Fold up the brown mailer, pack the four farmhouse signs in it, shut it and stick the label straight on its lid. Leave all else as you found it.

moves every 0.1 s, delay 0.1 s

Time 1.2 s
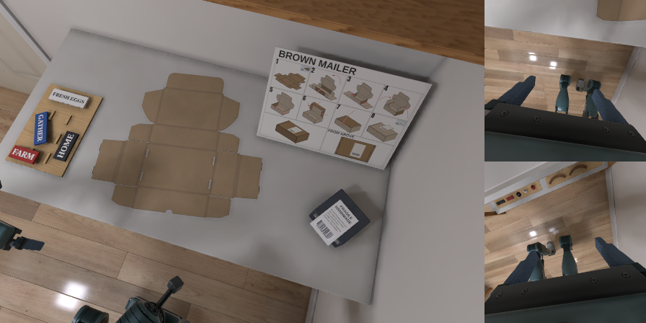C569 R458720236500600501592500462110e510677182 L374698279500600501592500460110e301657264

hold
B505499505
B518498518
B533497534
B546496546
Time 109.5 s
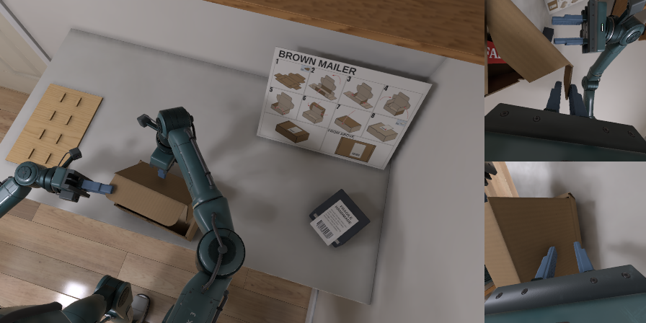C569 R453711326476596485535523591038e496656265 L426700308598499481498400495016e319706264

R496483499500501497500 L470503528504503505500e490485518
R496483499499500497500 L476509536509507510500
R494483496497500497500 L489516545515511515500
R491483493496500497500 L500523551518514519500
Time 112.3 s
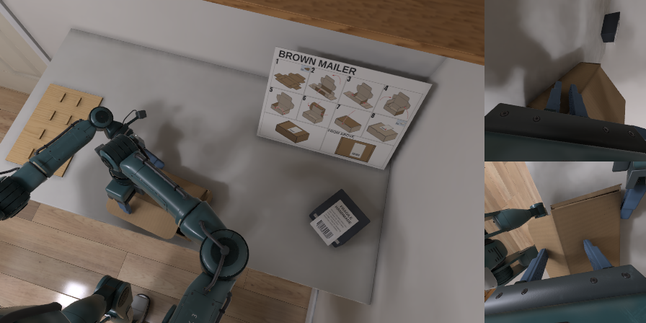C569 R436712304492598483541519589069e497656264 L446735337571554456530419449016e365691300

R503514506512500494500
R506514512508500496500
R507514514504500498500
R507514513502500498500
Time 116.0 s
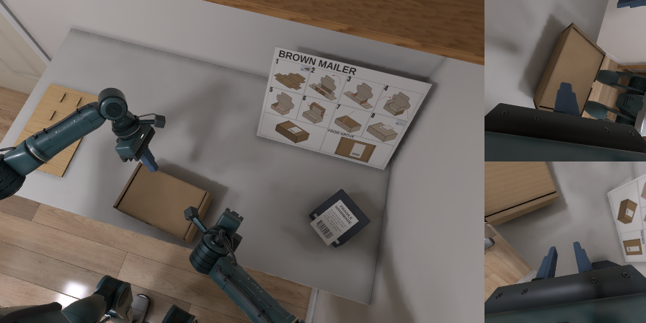C569 R501716291519585549549449571032e540651209 L446714326526587458475464410000e369676309

R564494486517504493500 L503496485518525504500
R564493486517504494500 L504496486518525504500
R563493486517504494500 L505495487518525503500
R565493486518505493500 L505495487518525503500
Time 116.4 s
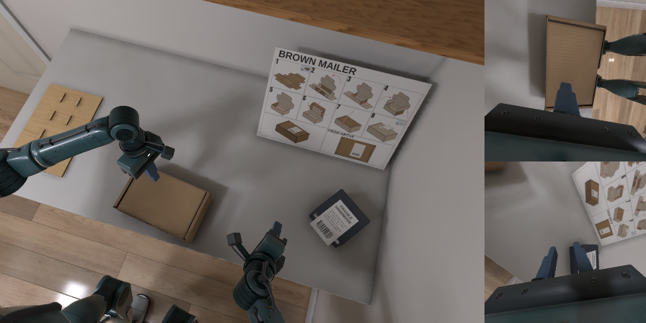C569 R529713286529568568546428552032e540649183 L448712319508597478443486419000e372673309

R558494487516504494500 L504495488517523503500
R536496491510502496500 L503497492510515502500
L501499497503505501500
hold
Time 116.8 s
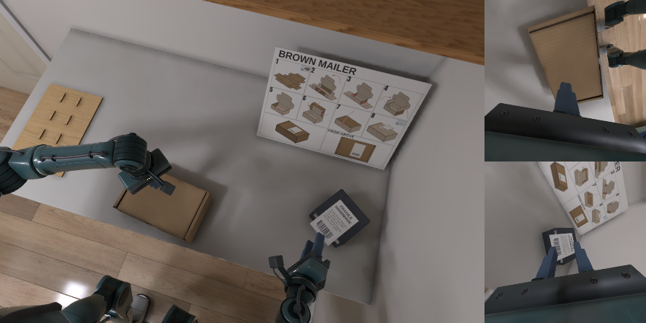C569 R552711280538549579543415532032e537647171 L450710314501600500420500440000e375670310

R499500501
R500502500500500499500
R502510500504500494500
R503518501508500489500
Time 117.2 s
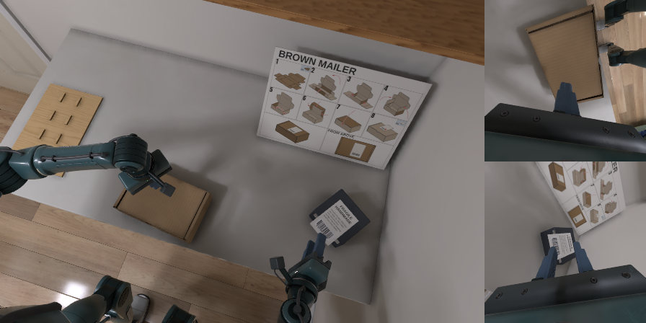C569 R552711280538548579542415532032e537647171 L450710314500600500420500440000e375670310

R503522501510500486500
R503522501511500485500
R503522502511500484500e503521528
R505522503511500485500
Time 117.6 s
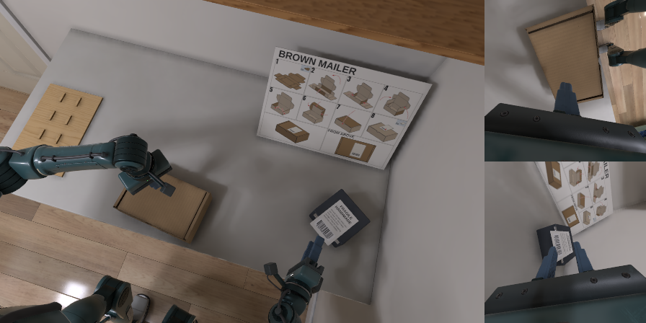C569 R554720281546528584525405519032e539654179 L450710314500600500420500440000e375670310

R510518508509499488500
R514515510505499493500
R518507513
R518502513501501499500
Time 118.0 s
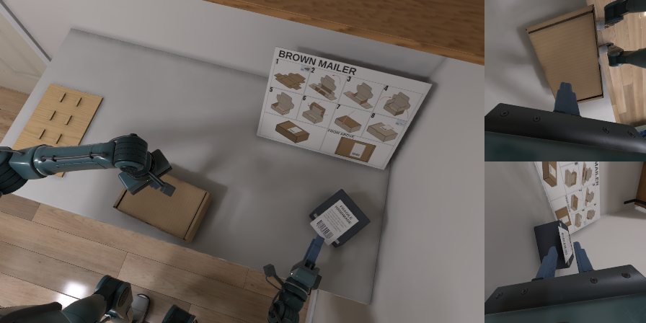C569 R557728284548509588508400506032e539663190 L450710314500600500420500440000e375670310

R512500509
R505500503
hold
hold
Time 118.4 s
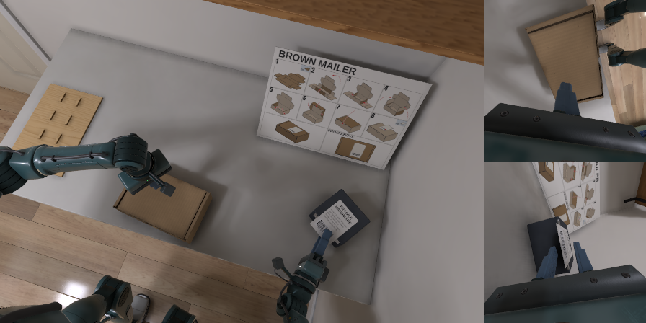C569 R562729287548507587507400505032e538664193 L450710314500600500420500440000e375670310

R500500500499500500468
hold
hold
hold
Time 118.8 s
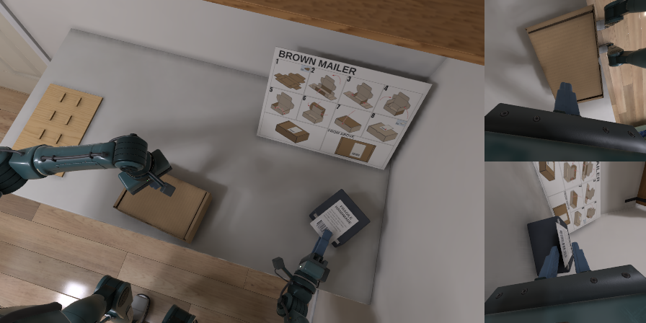C569 R563729287548508587507400506022e538664193 L450710314500600500420500440000e375670310

hold
R500498501501500500500
hold
hold
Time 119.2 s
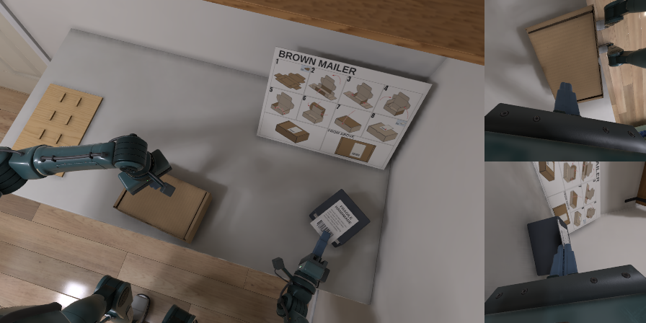C569 R562728287548508587507400505000e538664193 L450710314500600500420500440000e375670310

R500499501
R500493501
R500484501
R499478500
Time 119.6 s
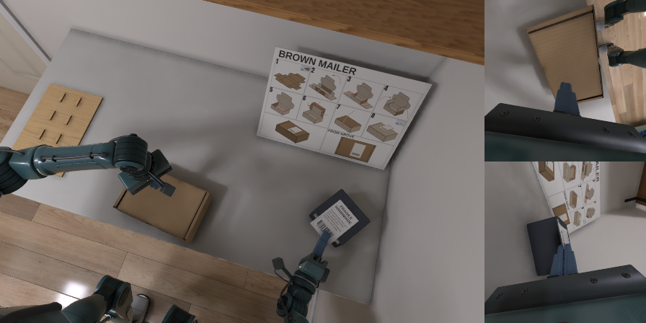C569 R563727287548508587507400505000e539664192 L450710314500600500420500440000e375670310

R498477499
R493473497
R486470495500499500500
R469478496500496500500
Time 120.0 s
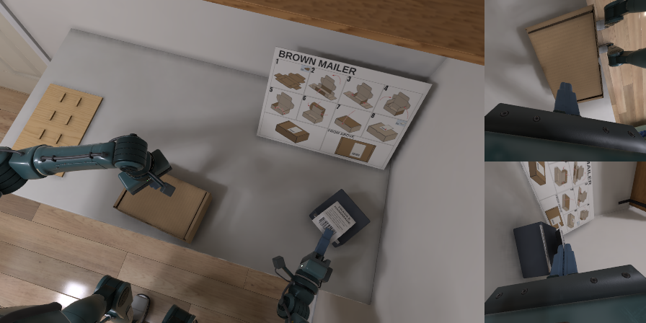C569 R561717287548508587507400505000e539658186 L450710314500600500420500440000e375670310

R451490500500493500500
R441499503500491500500
R439501504501491499500e501505510
R438501504501491500500
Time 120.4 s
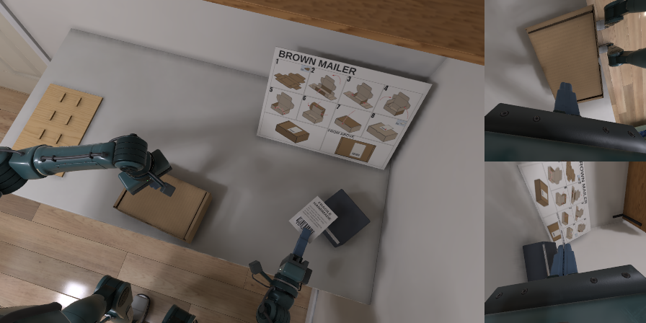C569 R543711286541509591507400506000e539656183 L450710314500600500420500440000e375670310

R439501504500491500500
R438502503500490500500
R439502503500490500500
R438502504500491500500e497518524
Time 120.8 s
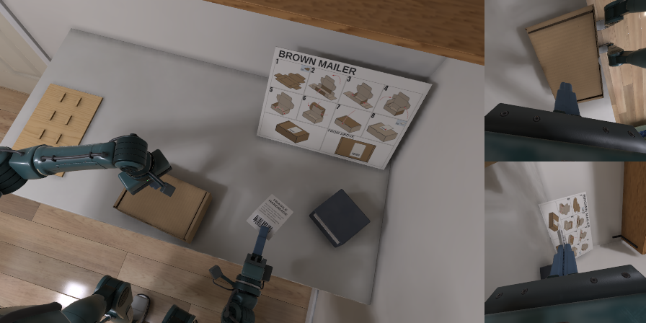C569 R516711287528508596506400507000e539661189 L450710314500600500420500440000e375670310

R438501504500491500500e495519528 Le499497502
R439501503500490500500e492521528
R439502503500490500500e489523529
R439502503500491500500e486525531
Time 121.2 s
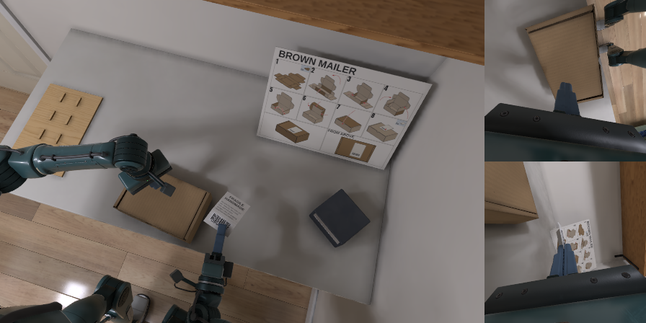C569 R489712289514508599505400507000e537669200 L450710314500600500420500440000e375669310

R440502503500492500500e483526532
R445503506500493500500e480526532
R452504511500494500500e477524530
R460506516e476521529
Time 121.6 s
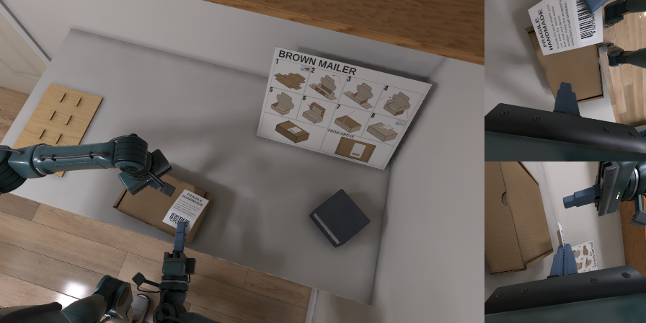C569 R463713290502508600504400508000e529681214 L450710314500600500420500440000e375669310

R467508519e476518527
R480506514
R493502505
hold
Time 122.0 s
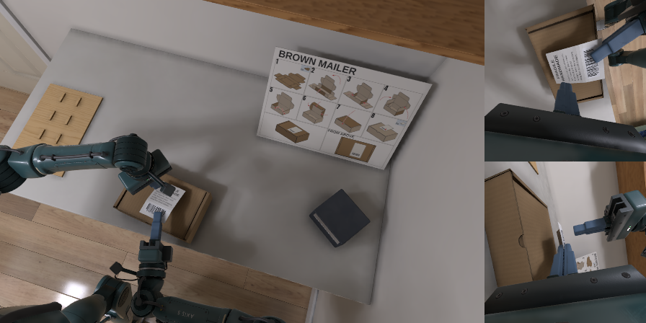C569 R449715297500508600503400508000e520689225 L450710314500600500420500440000e375669310

hold
R504508501 L508510502
R506516502 L517519502500501500500
R506519501 L522524502
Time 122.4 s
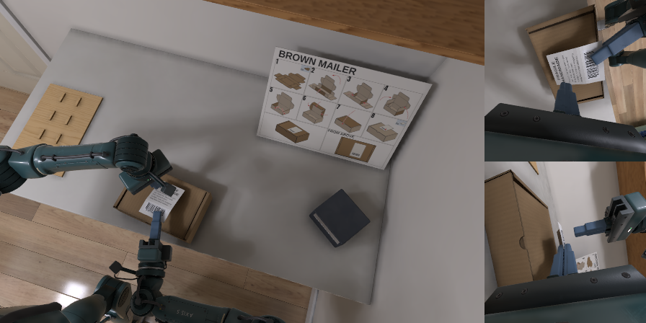C569 R449716297500508600503400508000e520689224 L451712315500600500420500440000e376669310

R502515500 L520523502
R500514499 L511523500
R499513498 L503522499
R499508499 L499518499
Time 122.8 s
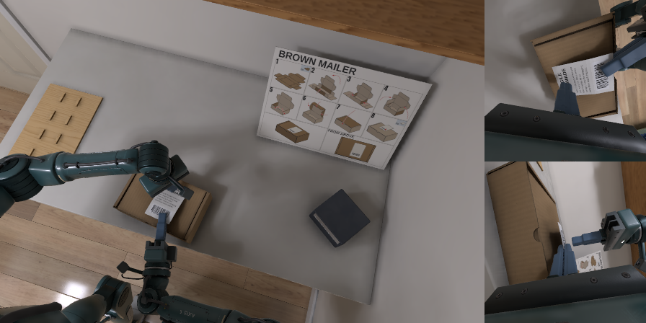C569 R451724298500508600504400508000e518691223 L459722315500600500419500441000e383672306

L499514499
L500511500
L500509500
L500505500
